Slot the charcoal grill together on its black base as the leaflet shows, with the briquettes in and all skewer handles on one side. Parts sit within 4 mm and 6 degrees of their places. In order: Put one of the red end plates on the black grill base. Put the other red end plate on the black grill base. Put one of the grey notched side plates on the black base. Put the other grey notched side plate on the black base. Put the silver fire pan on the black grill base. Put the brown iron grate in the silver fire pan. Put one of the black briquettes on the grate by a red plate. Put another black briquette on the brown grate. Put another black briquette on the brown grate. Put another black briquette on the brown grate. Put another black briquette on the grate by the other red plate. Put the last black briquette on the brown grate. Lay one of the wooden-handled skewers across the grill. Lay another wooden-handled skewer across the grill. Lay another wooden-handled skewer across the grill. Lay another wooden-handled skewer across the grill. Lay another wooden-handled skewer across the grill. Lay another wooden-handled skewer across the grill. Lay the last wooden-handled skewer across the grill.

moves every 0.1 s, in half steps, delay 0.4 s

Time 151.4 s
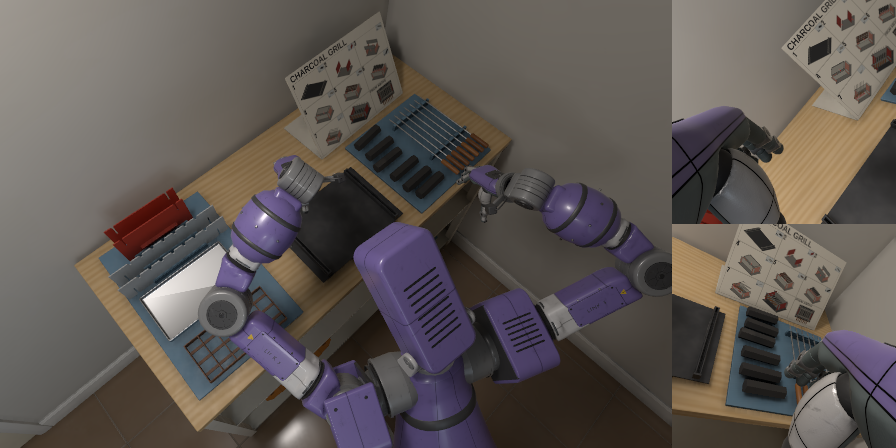C563 R590736394500600500464500593096t515488623i521606624m504606625r487607622e663706336 L481723393500600500535500406096t515512623i521394624m504394625r487393622e450710316

hold
R500494500 L500494500e501506508
R500480498e499478492 L500480498e502512520
R500462498e499458488 L502462498e507508529
R500450498502500500500e497446486 L502448498502500500500e513496531
R500448500e497446488 L500446500e515488525
R502454500e497450490 L500454500e514482519
R500458500e499452492 L500460500e512480515
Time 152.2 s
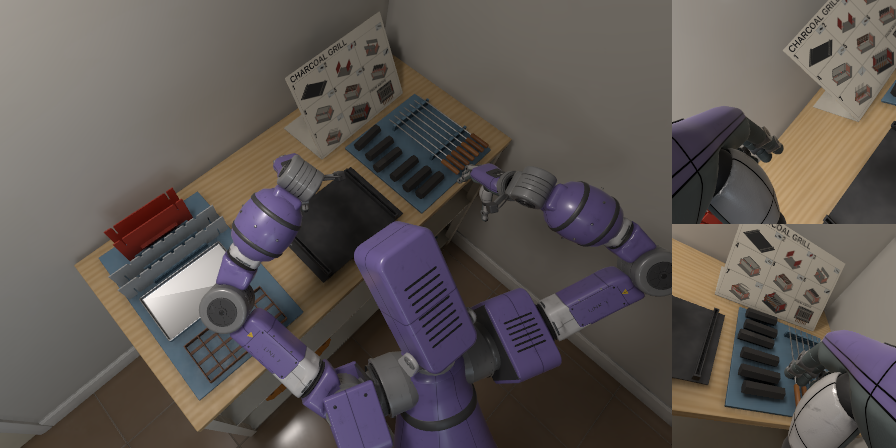C563 R590731394500600500464500593096t515488623i521606624m504606625r487607622e663701334 L481719393500600500535500406096t515512623i521394624m504394625r487393622e450712319

R500460500e499450492 L500460500e514480515
R500460502e499448492 L500460502e516482517
R500472502e499452494 L500474502e514490517
R498486502498500500500e500466498 L498490504498500500500e512504515
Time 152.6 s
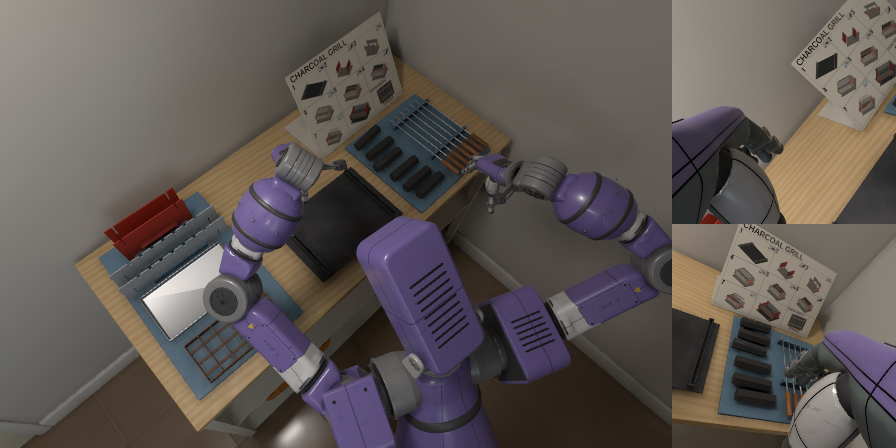C563 R590722394500600501464499593096t515488623i521606624m504606625r487607622e662691332 L481709392500600501535501406096t515512623i521394624m504394625r487393622e453708323

R498498502e500484500 Le509510513
L498506502
hold
hold
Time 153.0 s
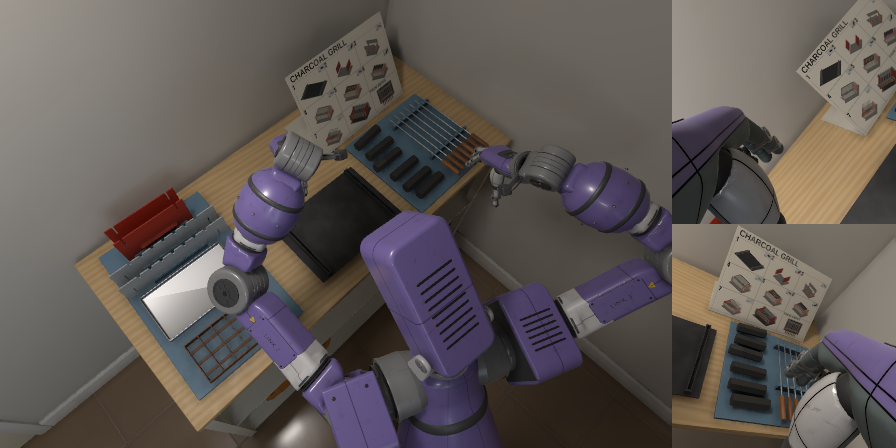C563 R590715394500600501464499593096t515488623i521606624m504606625r487607622e662681331 L481702393500600501535501406096t515512623i521394624m504394625r487393622e456706327

hold
R502500500
R506500499
R512502497e505504491
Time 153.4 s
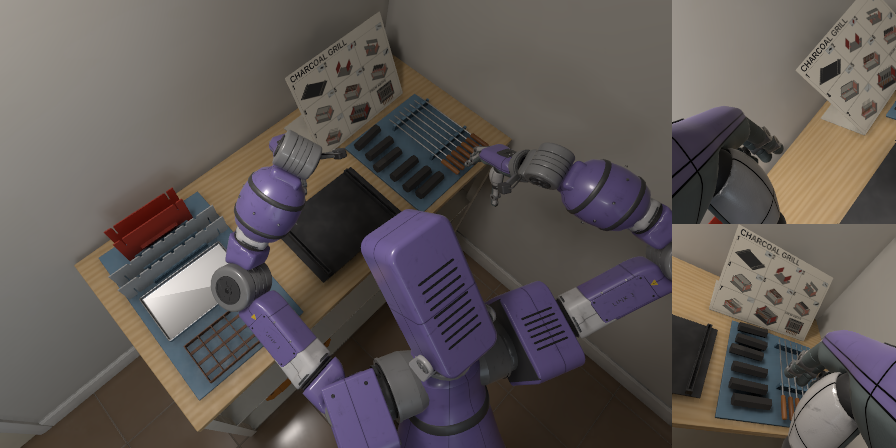C563 R590716394500600500464500593096t515488623i521606624m504606625r487607622e662681331 L480703393500600500535500406096t515512623i521394624m504394625r487393622e456707327

R518504496500500498500e509504485
R525506493e512508481
R531508491500498498500e518514476
R537510488500498498500e521518474
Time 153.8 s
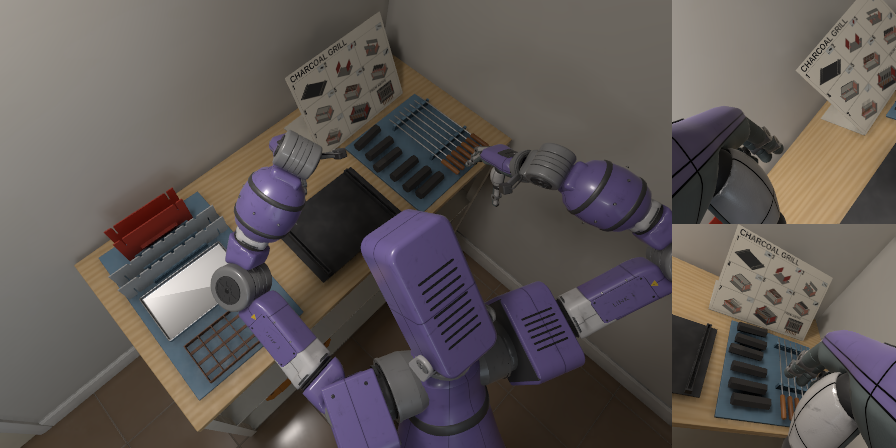C563 R591716394500600500464500593096t515488623i521606624m504606625r487607622e662681331 L480703393500600500535500406096t515512623i521394624m504394625r487393622e456707327

R539512486500496496500e523522472
R539516484500494498500e521526472
R538522482498492498500e523532472
R536524480498492498500e523536472
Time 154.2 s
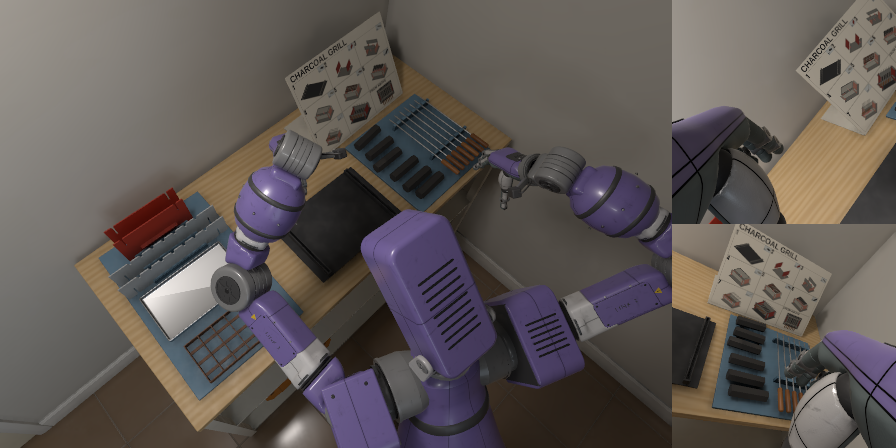C563 R597718392501600500464500593096t515488623i521606624m504606625r487607622e666684326 L480703393500600500535500406096t515512623i521394624m504394625r487393622e456707327

R530528479496490500500e522538476
R524530478496486500500e522542478
R518532476498482502500e518546482
R510534477498480502500e517550488
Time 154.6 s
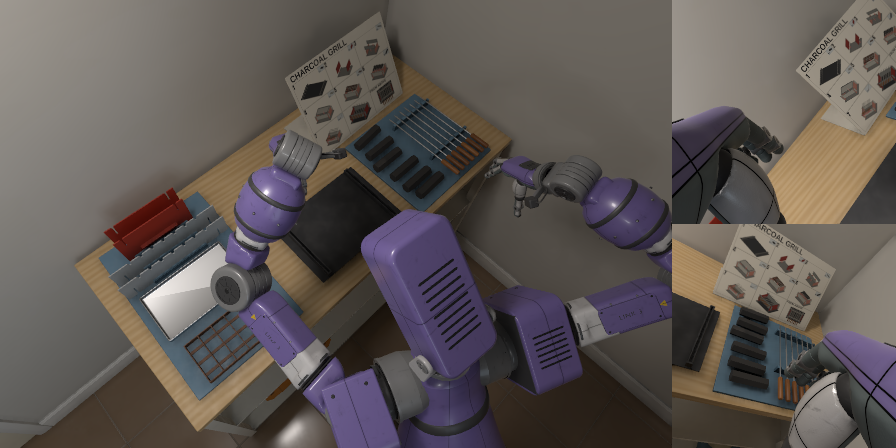C563 R605722388503600499459502591096t515488623i521606624m504606625r487607622e671691320 L480703393500600500535500406096t515512623i521394624m504394625r487393622e456707327

R504532478498480502500e514548495
R496532478498478502500e510546501
R492530479498476502500e508544503
R488528479500476500500e507542507
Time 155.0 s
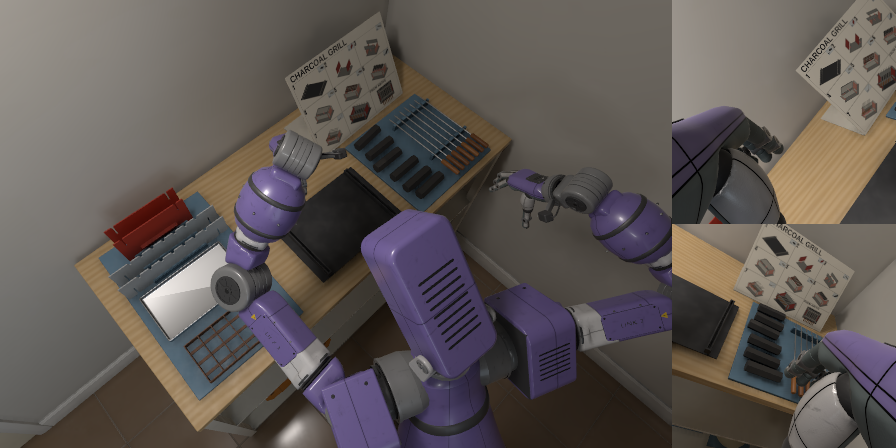C563 R609728383501600498448502585096t515488623i521606624m504606625r487607622e675701316 L480703393500600500535500406096t515512623i521394624m504394625r487393622e456707327

R484524479500476500500e505540512
R482522482500476500500e501532514
R480520484500478502500e501530512
R483516488502480502500e501528510
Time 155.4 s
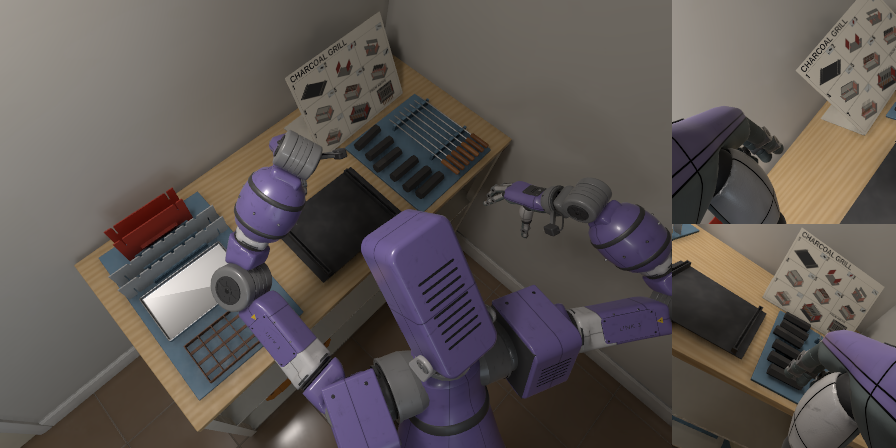C563 R607735379500600498434502576096t515488623i521606624m504606625r487607622e677710316 L480703393500600500535500406096t515512623i521394624m504394625r487393622e456707327

R485512489502482500500e501520510
R487510491502486500500e499516510
R491506493502490500500e499514508
R493504495500492500500
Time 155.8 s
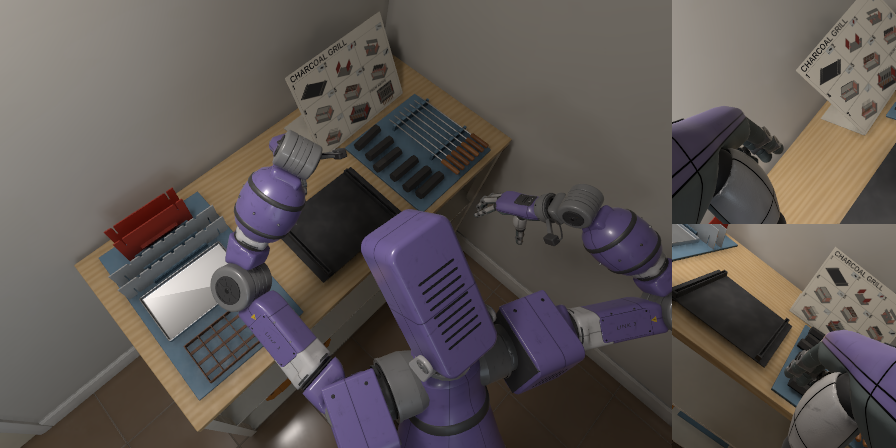C563 R603739376499600499423500564096t515488623i521606624m504606625r487607622e677717318 L480703393500600500535500406096t515512623i521394624m504394625r487393622e456707327

R496502496500496500500
hold
hold
hold
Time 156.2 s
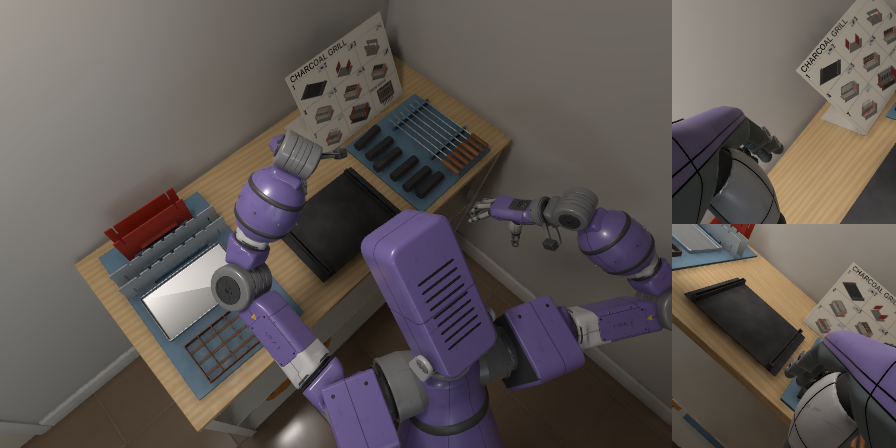C563 R601740374500600500418500557096t515488623i521606624m504606625r487607622e677719320 L480703393500600500535500406096t515512623i521394624m504394625r487393622e457707327

hold
Li501500500r500516501
Li502500500m501500500r500543492
Li502500500m502500500r502562465
Lr503548448
hold
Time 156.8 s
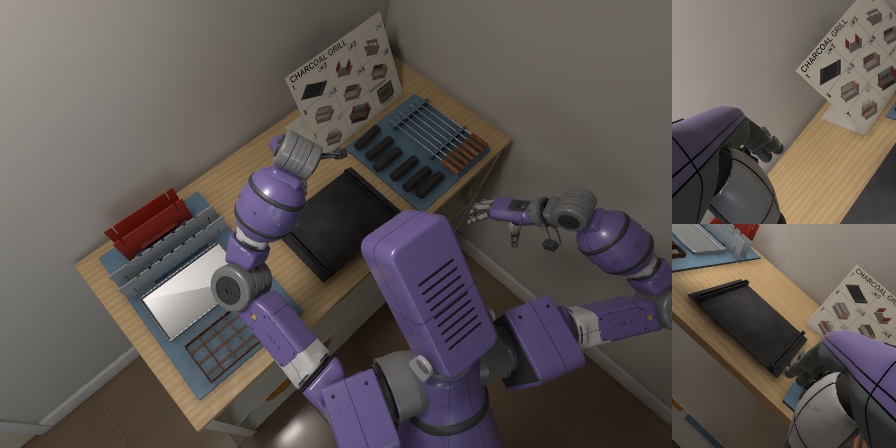C563 R601741374500600500418500557096t515488623i521606624m504606625r487607622e677719320 L480703393500600500535500406096t515512623i521394624m504394625r488397622e456707327

Lr501504480
Lr500501494
Lt500499500i501505501m500502500r500499495
Lt500493501i501510501m500507500
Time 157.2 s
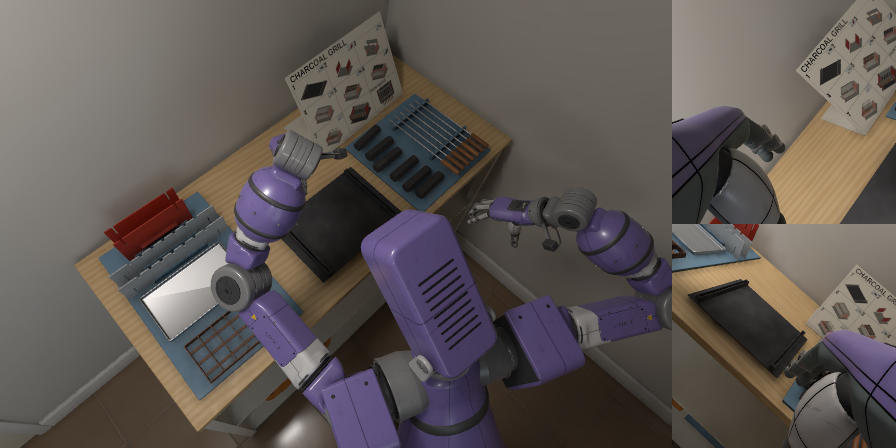C563 R601741374500600500418500557096t515488623i521606624m504606625r487607622e677719320 L480703393500600500535500406096t515512623i523394624m506394625r490460574e456707327

Lt500489501i500514501m500512500r500499498
Lt500486501i500512500m500512500
Lt500487500i500511500m500512500
Lt500488500i500511500m500512500
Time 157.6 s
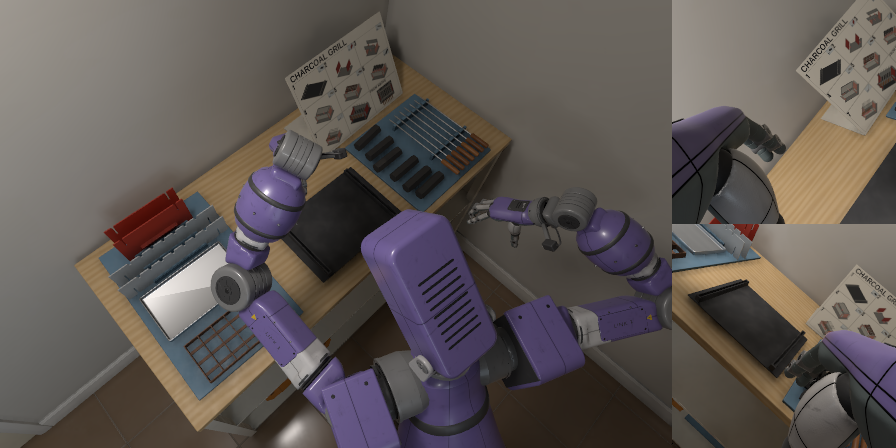C563 R601741374500600500418500557096t515488623i521606624m504606625r487607622e677719320 L480703393500600500535500406096t515510623i524400625m506396625r490460566e456707327

Lt500487500i500512500m500512500
Lt500487500i500512500m500512500
Lt500489500i500511500m500512500
Lt500490500i500506500m500511500
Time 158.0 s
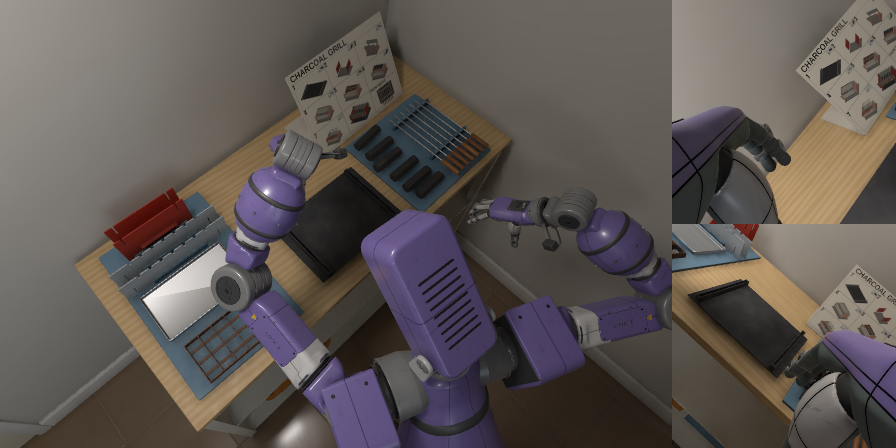C563 R601741374500600500418500557096t515488623i521606624m504606625r487607622e677719320 L480703393500600500535500406064t515493624i524416626m506412625r490460566e456707327

Lt500498500i500504500m500505500
Lt500497500m500503500
Lt500499500i500502500
Lt500494499i500504499m500504499r500500499
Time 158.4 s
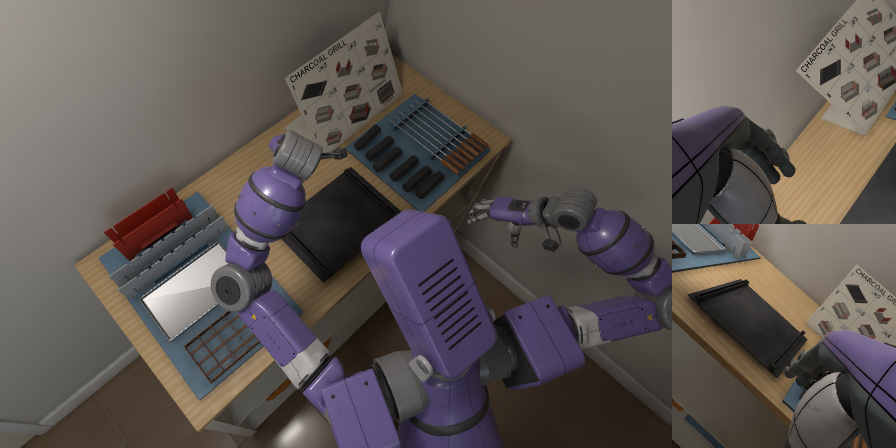C563 R601741374500600500418500557096t515488623i521606624m504606625r487607622e677719320 L480703393500600500535500406036t515479624i524429626m506427625r490460566e456707327

Lt500499500i500500499m501500500r500500501
Lt500499500i500499500r500500501
Lm500499500
hold
Lr500500499
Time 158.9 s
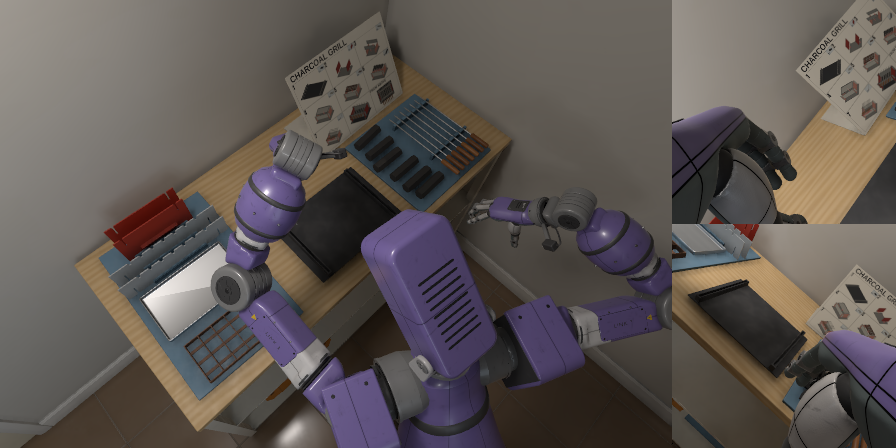C563 R601741374500600500418500557096t515488623i521606624m504606625r487607622e677719320 L480703393500600500535500406028t515475624i524433625m506432625r490460566e456707327

hold
B501503496
B502509489
B503516479
B505523470
B507528462
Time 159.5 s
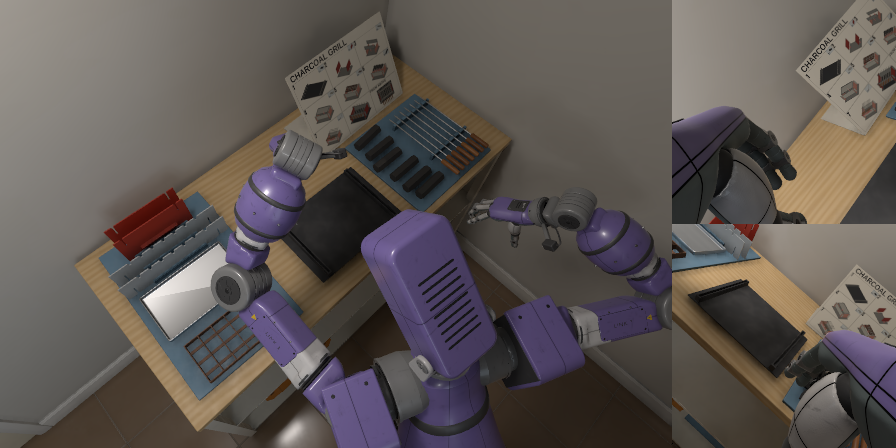C563 R601741374500600500418500557096t515488623i521606624m504606625r487607622e677719320 L481703393500600500535500406029t515475624i524431625m506431625r490460566e456707328

B508532457
B508534454
B508534455
B508533456
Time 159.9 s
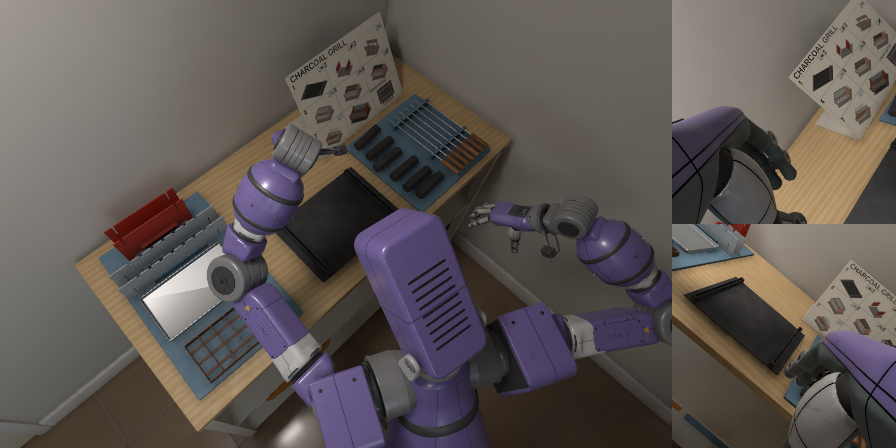C563 R600740369500600500423500563096t515488623i521606624m504606625r487607622e671719309 L482703398500600500528500404029t515475624i524431625m506431625r490460566e452707335

L500500500 B507529461
B506525466
B505519474
B503512484
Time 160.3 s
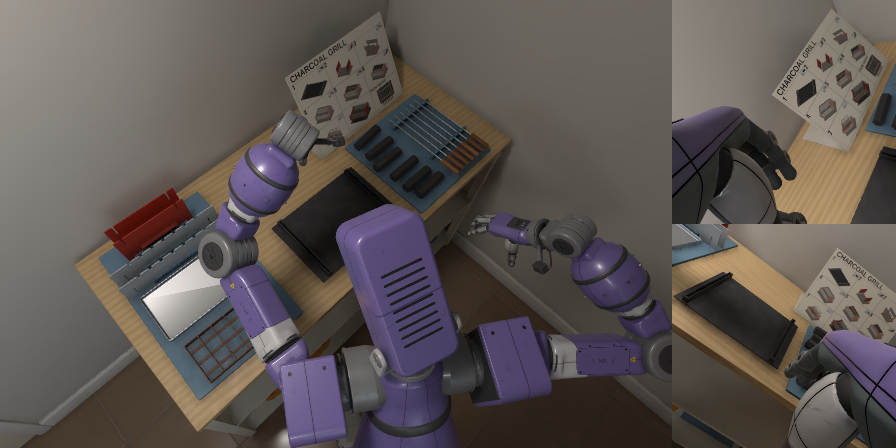C563 R598740362500600500432500573096t515488623i521606624m504606625r487607622e661719293 L484703406500600500515500401029t515475624i524431625m506431625r490460566e447707347

B501506493
hold
hold
hold
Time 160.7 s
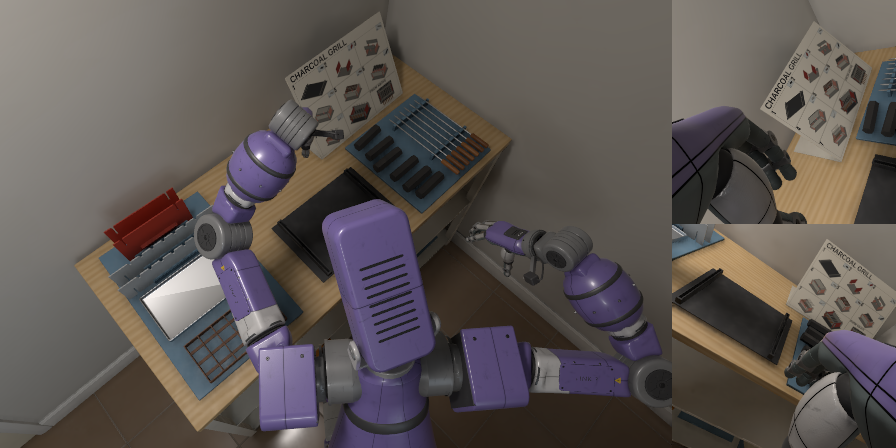C563 R596740358500600500438500578096t515488623i521606624m504606625r487607622e653719284 L486703411500600500507500400029t515475624i524431625m506431625r490460566e444707355

hold
hold
L482508498500498500500e481500490
L461518496500494500500e457500476
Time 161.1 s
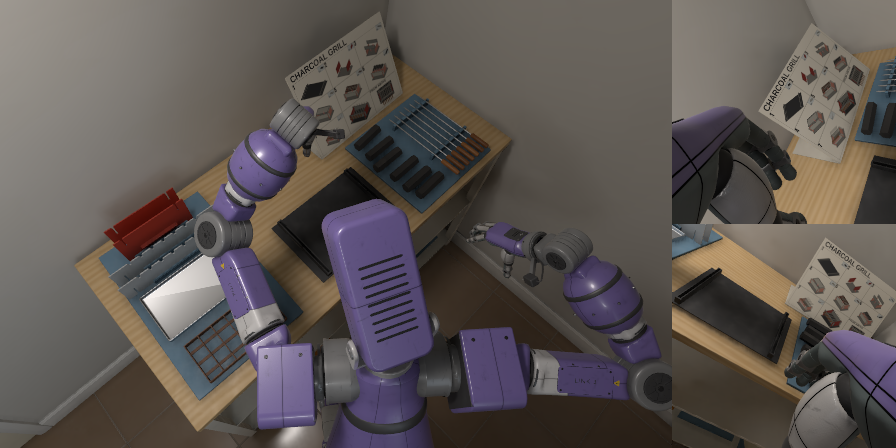C563 R596741357500600500438500578096t515488623i521606624m504606625r487607622e653719284 L486703411500600500506500400029t515475624i524431625m506431625r490460566e444707355

L433532495500490500500e436500460
L415542494500486500500e422502447
L405544493500484500500e421502437
L401548492500484500500e427512437
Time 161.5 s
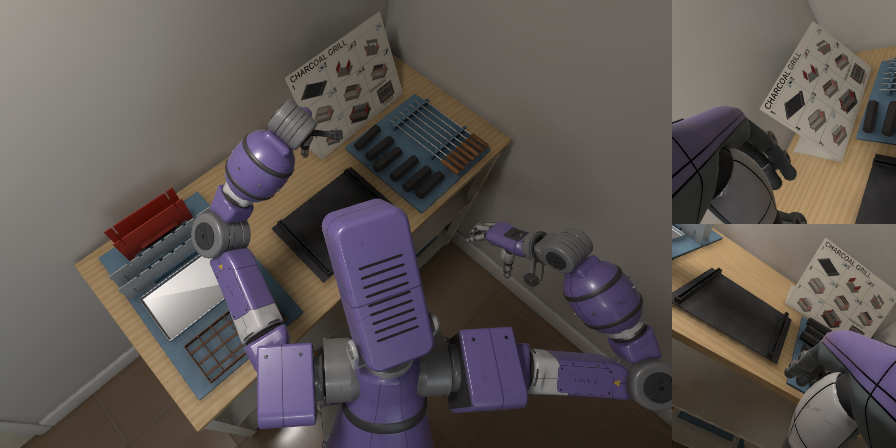C563 R596741357500600500438500578096t515488623i521606624m504606625r487607622e653719284 L483705410500600500508500400029t515475624i524431625m506431625r490460566e440707353

L399550492500484500500e440524444
L399552492500484500500e451532451
L401548494500486500500e455532448
L399550494500484500500e459528448
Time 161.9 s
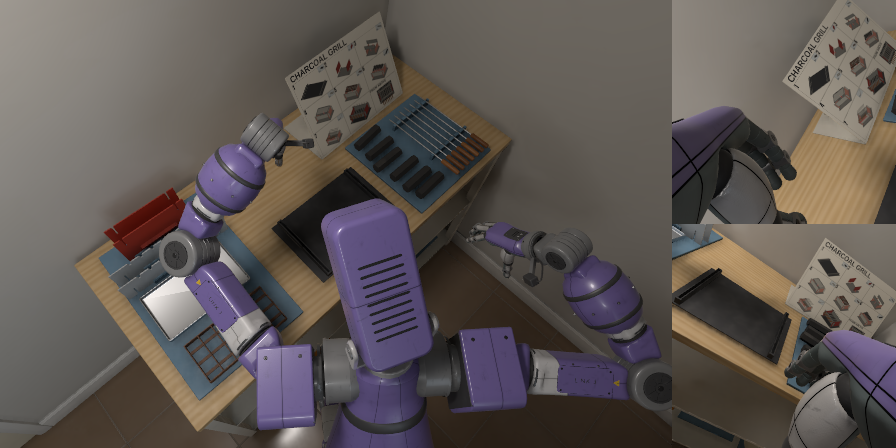C563 R596740357500600500438500578096t515488623i521606624m504606625r487607622e653719284 L464714409500600501519501402029t515475624i524431625m506431625r490460566e425708341

L399552492498484500500e465526451
L397548492500484500500e469522451
L399548492500484500500e473524454
L399550492500484500500
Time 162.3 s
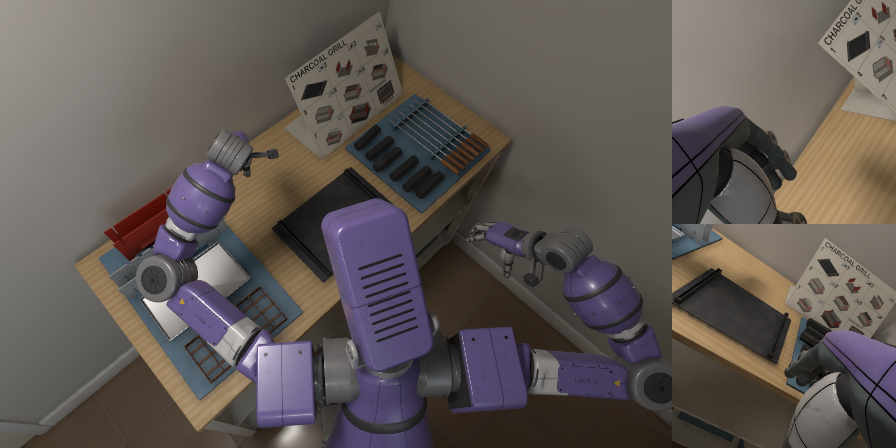C563 R596741357500600500438500578096t515488623i521606624m504606625r487607622e653719284 L443725408500600500530500404029t515475624i524431625m506431625r490460566e415715330

L399552492500484500500
L399548492500484500500
L401548494500484502500
L401548494500484502500
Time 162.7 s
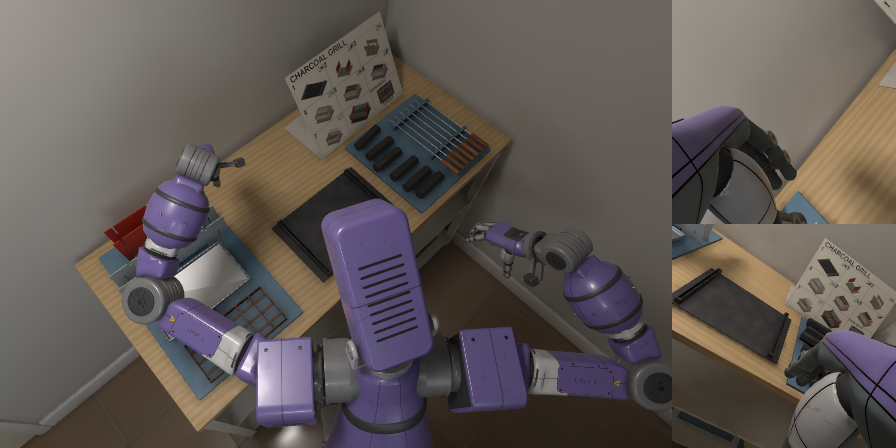C563 R596741357500600500438500578096t515488623i521606624m504606625r487607622e653720284 L422735407500600500540499408029t515475624i524431625m506431625r490460566e409720321

L399550492500484500500
L399550492500484500500
L401548494500484502500
L399550492500484502500
